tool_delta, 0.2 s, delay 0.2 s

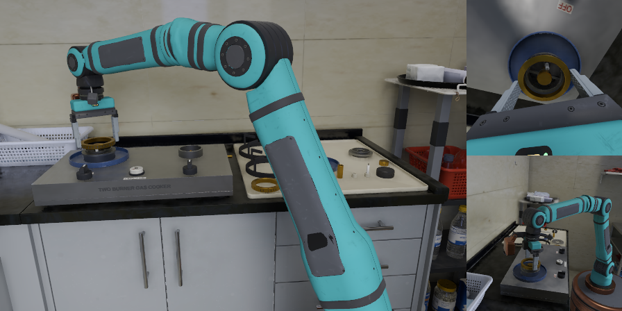R -402 273 1031, 0 100 0, -81 0 -58, 97. Camera 402, 0 30 95, 100 2 0

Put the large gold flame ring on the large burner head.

R500500507500500500490
